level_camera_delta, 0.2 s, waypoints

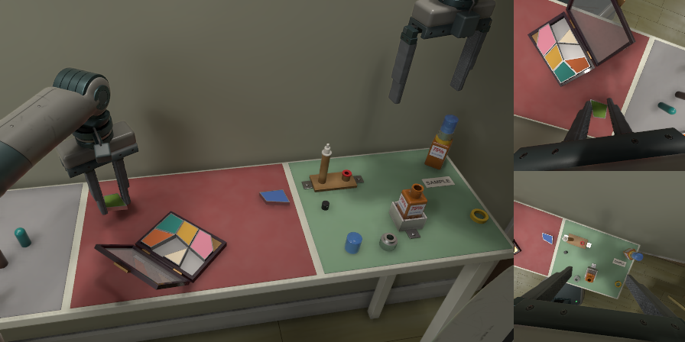R 327 439 705, 0 100 0, 94 0 34, 128. L -277 652 603, -1 100 0, -81 -1 -59, 37. Camera 1489, 1 68 73, 100 -2 0

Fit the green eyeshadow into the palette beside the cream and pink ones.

R500500500 L539500476500442500495
